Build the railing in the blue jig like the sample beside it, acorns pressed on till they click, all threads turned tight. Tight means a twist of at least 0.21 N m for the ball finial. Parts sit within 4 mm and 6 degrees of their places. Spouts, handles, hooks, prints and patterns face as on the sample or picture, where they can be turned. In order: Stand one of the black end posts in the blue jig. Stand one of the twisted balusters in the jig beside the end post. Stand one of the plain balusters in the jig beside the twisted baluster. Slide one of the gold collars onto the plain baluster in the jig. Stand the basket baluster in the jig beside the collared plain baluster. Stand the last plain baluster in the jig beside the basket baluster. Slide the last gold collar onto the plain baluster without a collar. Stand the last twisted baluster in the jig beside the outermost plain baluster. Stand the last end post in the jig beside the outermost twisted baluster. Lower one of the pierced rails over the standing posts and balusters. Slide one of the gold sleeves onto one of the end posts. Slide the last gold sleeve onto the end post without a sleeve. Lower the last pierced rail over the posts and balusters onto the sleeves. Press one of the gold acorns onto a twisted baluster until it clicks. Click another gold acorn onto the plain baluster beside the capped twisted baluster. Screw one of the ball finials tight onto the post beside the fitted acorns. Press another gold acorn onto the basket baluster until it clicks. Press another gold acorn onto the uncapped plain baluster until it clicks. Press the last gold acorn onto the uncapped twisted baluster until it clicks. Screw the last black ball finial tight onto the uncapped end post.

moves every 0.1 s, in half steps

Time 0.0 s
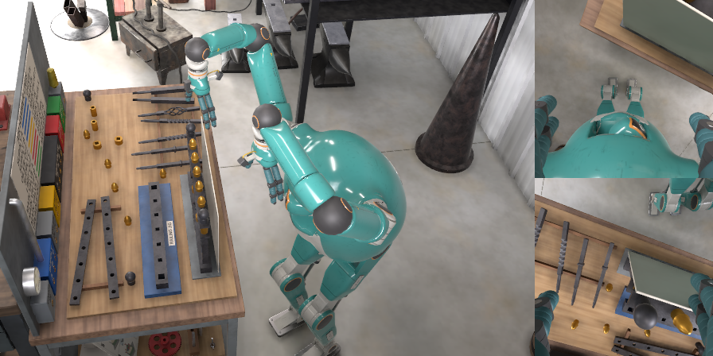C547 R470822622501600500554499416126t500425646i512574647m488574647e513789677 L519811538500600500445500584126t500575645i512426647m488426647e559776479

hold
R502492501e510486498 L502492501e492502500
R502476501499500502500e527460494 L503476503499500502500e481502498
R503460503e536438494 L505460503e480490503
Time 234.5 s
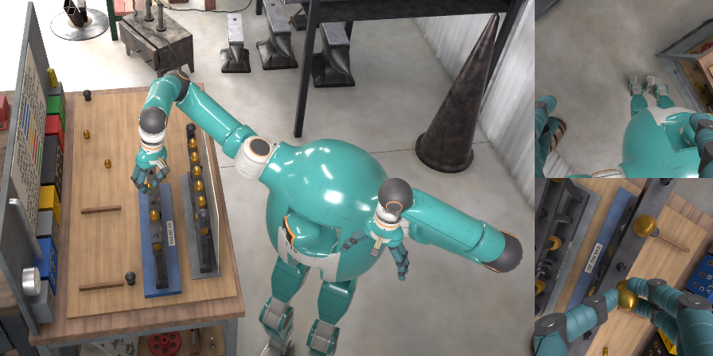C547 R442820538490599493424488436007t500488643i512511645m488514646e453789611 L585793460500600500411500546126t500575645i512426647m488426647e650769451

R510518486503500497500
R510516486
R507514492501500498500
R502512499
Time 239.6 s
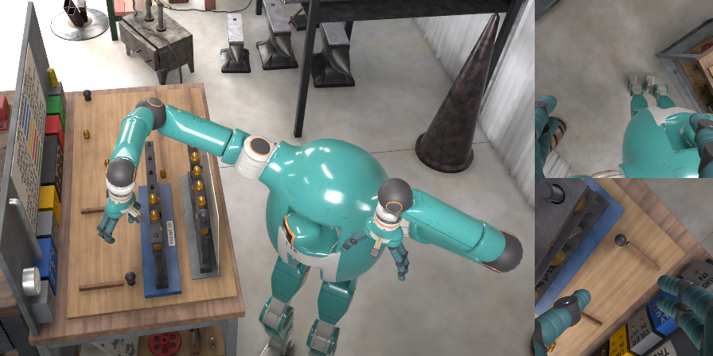C547 R423835509488599503440495420066t500458645i512541646m488541647e438790580 L585793460500600500411500546126t500575645i512426647m488426647e650769451

R497606497488516492500
R500608494492522491500
R501606490496528491500
R504604487499532489500
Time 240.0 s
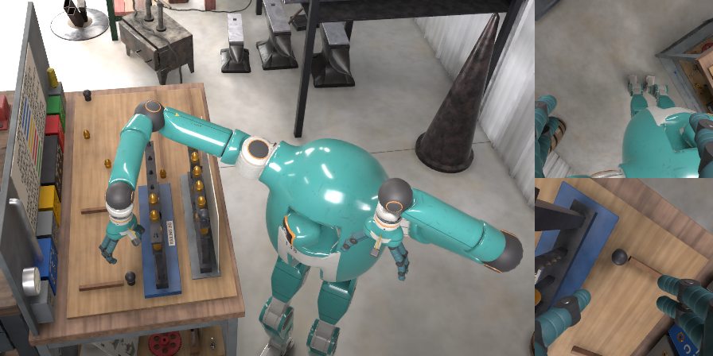C547 R423858507495600500426496433066t500458645i512541646m488541647e437794582 L585793460500600500411500546126t500575645i512426647m488426647e650769451

R503596488498528491500
R502580492498522493500
R504556495499516496500
R502534499
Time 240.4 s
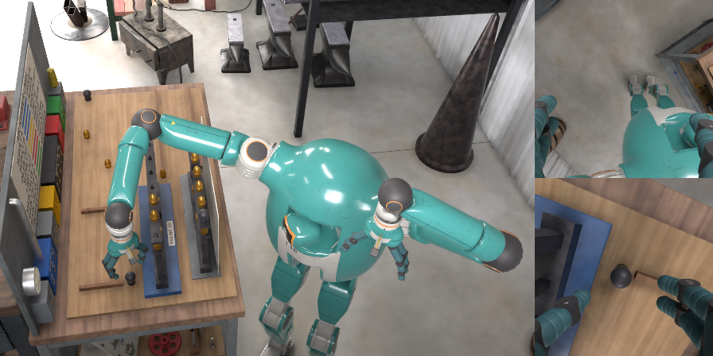C547 R424874506500600500416500445066t500458645i512541646m488541647e436799578 L585793460500600500411500546126t500575645i512426647m488426647e650769451

R500516500500502500500
hold
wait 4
R500498500
hold
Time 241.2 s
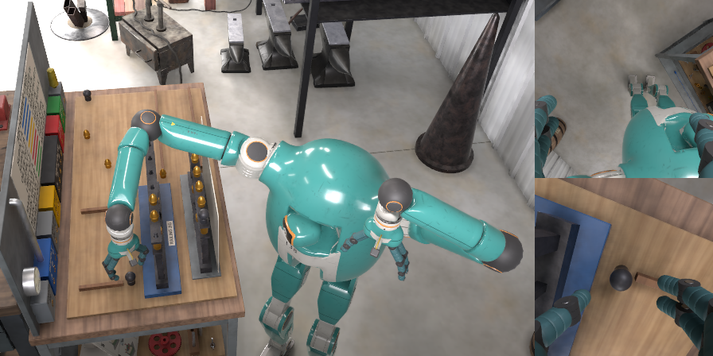C547 R424875506500600500416500445066t500458645i512541646m488541647e435799578 L585793460500600500411500546126t500575645i512426647m488426647e650769451

hold
hold
Re501488496
hold
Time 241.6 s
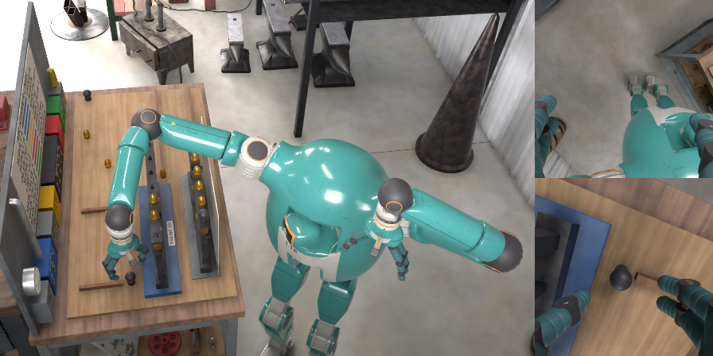C547 R424875506500600500416500445066t500458645i512541646m488541647e436798577 L585793460500600500411500546126t500575645i512426647m488426647e650769451

Re502480492
hold
R501498498e502480492
Re502480492
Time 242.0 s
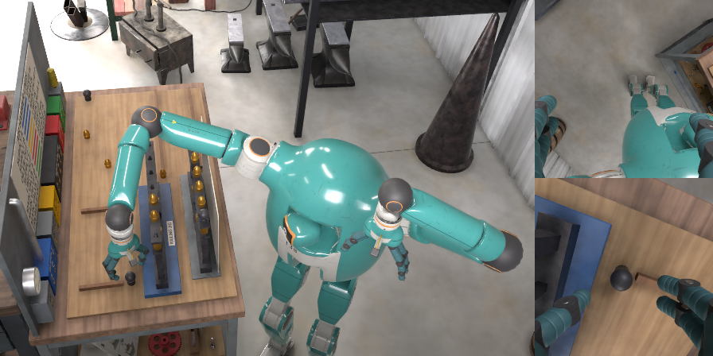C547 R424875505500600500416500445066t500458645i512541646m488541647e436794576 L585793460500600500411500546126t500575645i512426647m488426647e650769451

Re504478493
hold
Re504482493 Le501498504
Re505478489 Le497506495
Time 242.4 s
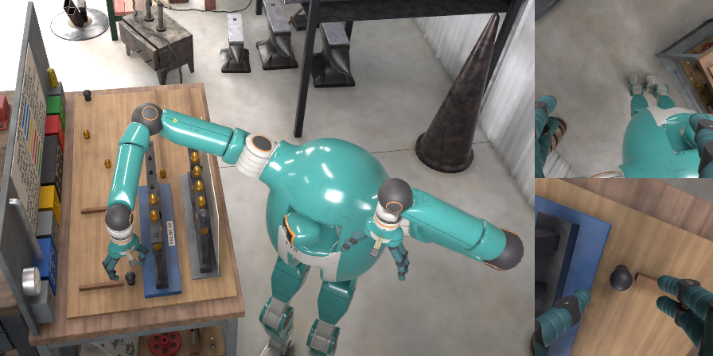C547 R424875506500600500416500445066t500458645i512541646m488541647e437790574 L585794460500600500411500546126t500575645i512426647m488426647e650768452

Re509480490
hold
hold
hold
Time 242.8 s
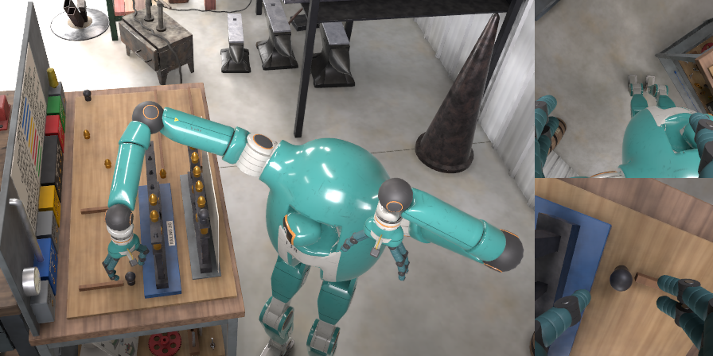C547 R424875505500600500416500445066t500458645i512541646m488541647e438788573 L585793460500600500411500546126t500575645i512426647m488426647e650769451

hold
hold
R501522504t500503500i500497500m500497500
R502546509t500511500i500489500m500489500
R502552507t500512500i500488500m500488500e492520493
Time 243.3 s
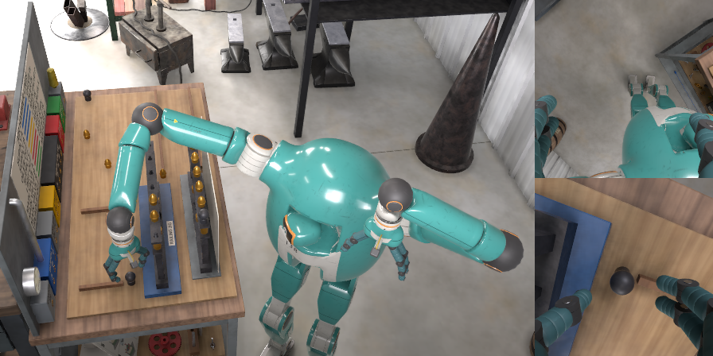C547 R425880506500600500416500446060t500461645i512538646m488538647e438789573 L585793460500600500411500546126t500575645i512426647m488426647e650769451

R501544502t500512500i500488500m500488500e490522493
R500532500t500512500i500489500m500488500e493516494
R499514498t500512500i500489500m500488500 Le503494505
R500504500t500511500i500489500m500489500e501500498
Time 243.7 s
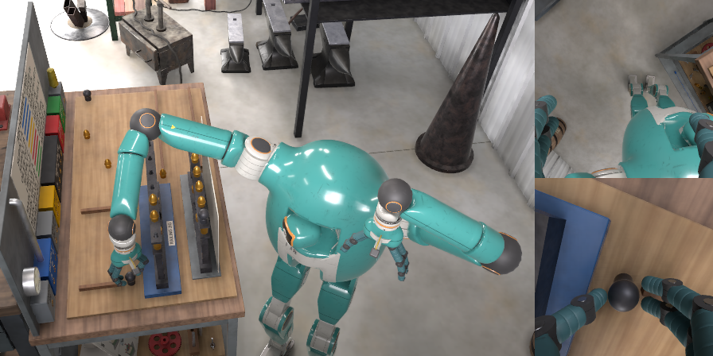C547 R425887507500600500416500446030t500476646i512524646m488523647e436792571 L585793460500600500411500546126t500575645i512426647m488426647e650770450

Rt500505498i500498499m500497498e499504502
Rt500517492i500490496m500488495
Rt500531482i500479491m500477489
Rt500540473i500469485m500467483
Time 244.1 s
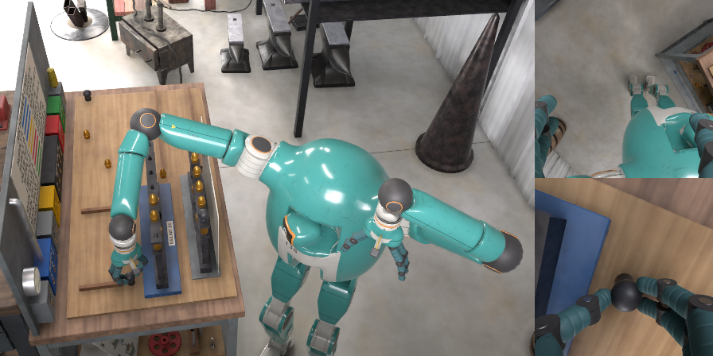C547 R425887507500600500416500446022t500481644i512520645m488520646e436792571 L585793460500600500411500546126t500575645i512426647m488426647e650769451

Ri500469484
Rt500539475i500467484m500464482
R500500500t500538475i500467483
R500492500
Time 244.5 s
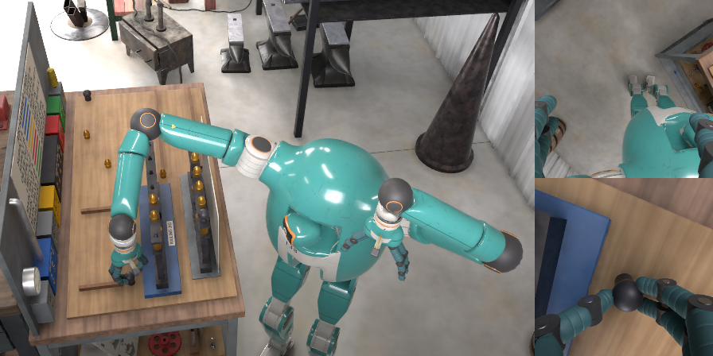C547 R425887507500600500416500446020t500483643i512519645m488520646e436792571 L585793460500600500411500546126t500575645i512426647m488426647e650769451

R500480500
R498462499
R501446498t500535477
R501444498
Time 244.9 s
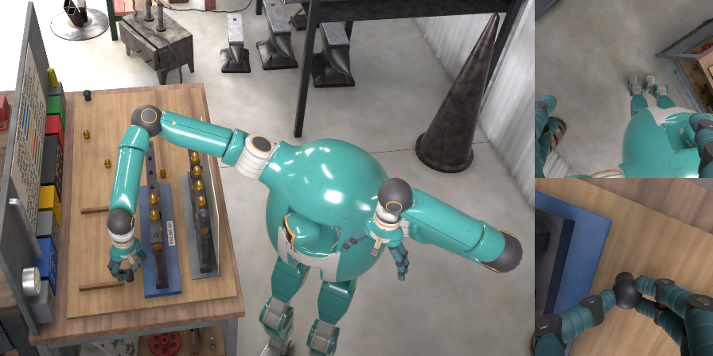C547 R425879507500600500416500446016t500485642i512518645m488518646e437791574 L584793460500600500411500546126t500575645i512426647m488426647e650769451

R500454500
R500472500
hold
hold
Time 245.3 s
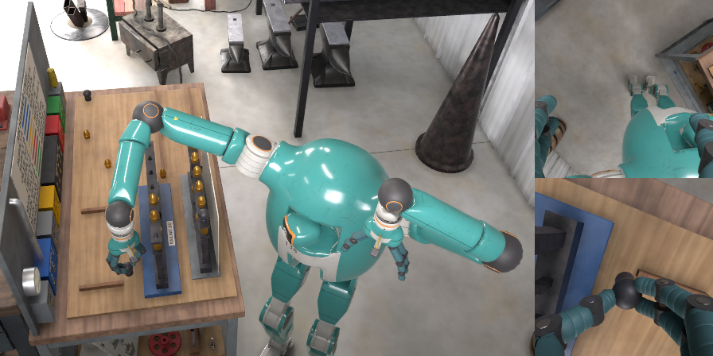C547 R425873507500600500416500445016t500485642i512518645m488518645e438790576 L585793460500600500411500546126t500575645i512426647m488426647e650769451

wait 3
R500500500
hold
hold
R502488499499496498500
R503470497499492498500
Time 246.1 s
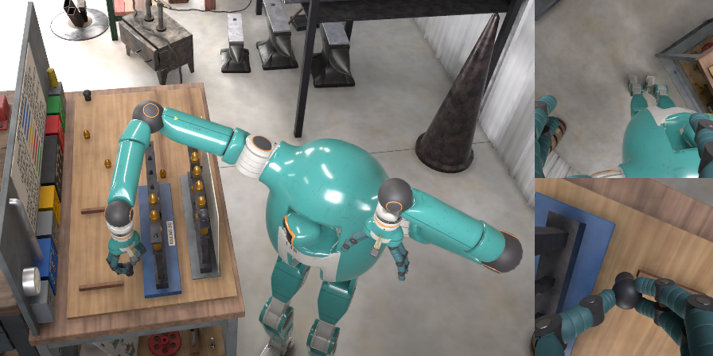C547 R425871506501600499417500444016t500485642i512518645m488518645e438790576 L585793460500600500411500546126t500575645i512426647m488426647e650769451

R504442493497484497500t500534478i500468483m500466481
R507420490495478494500
R509402490496472493500
R510394488496470493500
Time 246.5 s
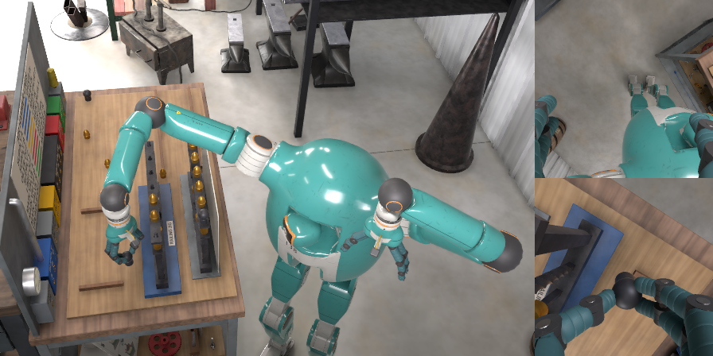C547 R427853504505600496429501430016t500485642i512518645m488518645e439788579 L585793460500600500411500546126t500575645i512426647m488426647e650769451

R510394488496470493500e509476496
R514394489495470494500
R523396494496470499500
R535402502497470503500
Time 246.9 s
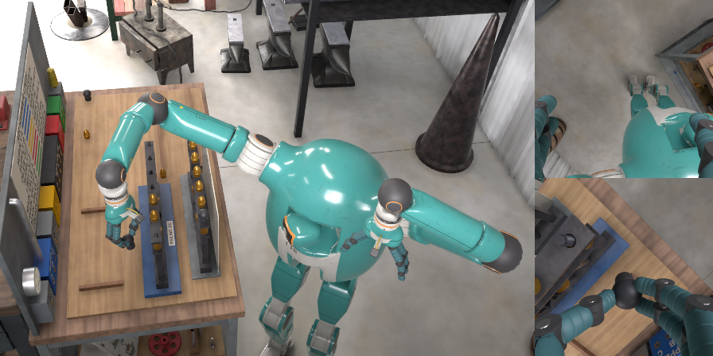C547 R430833503509599495444500417016t500485642i512518645m488518645e440783578 L585793460500600500411500546126t500575645i512426647m488426647e650769451

R551412511497472510500
R561424518500474515500
R555444518500480515500
R542466512500486513500
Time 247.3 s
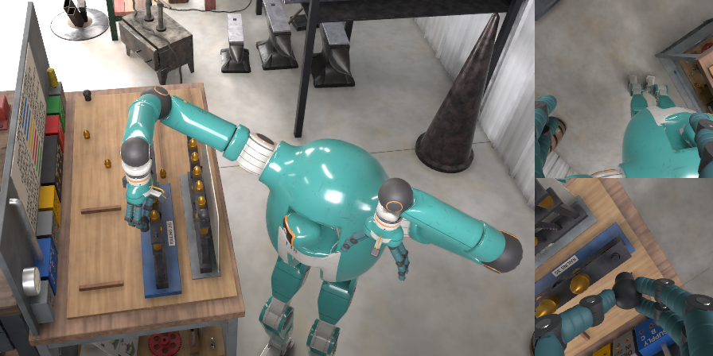C547 R442816506499600494463494407016t500485642i512518645m488518645e442780581 L585793460500600500411500546126t500575645i512426647m488426647e650769451

R525488507500492506500
R512502503501496502500
R504506501500498500500t500534479i500468482
hold
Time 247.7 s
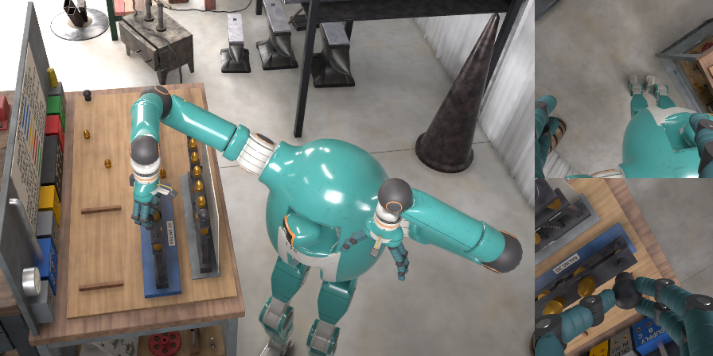C547 R445816507497600494466494406016t500485642i512518645m488518645e442780581 L584793460500600500411500546126t500575645i512426647m488426647e650769451

hold
hold
R507506498
R514512496
R516516494502500499500
